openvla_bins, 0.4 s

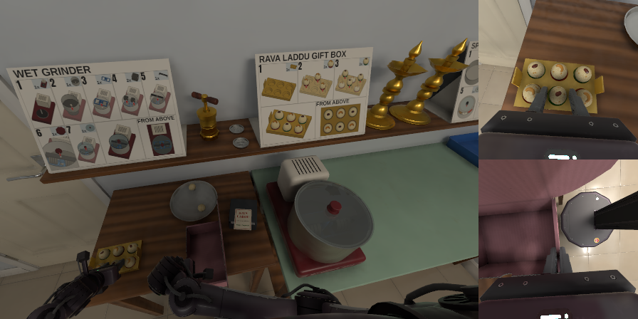R -138 419 608, 20 65 73, 19 71 -68, 5. L -467 392 691, -14 12 98, 97 -17 16, 43. Base. Head -9 46. Camera 1602, 0 -70 -72

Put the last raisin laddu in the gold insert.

129 130 126 128 113 112 0 128 115 116 128 128 128 99 128 128 128 128 128
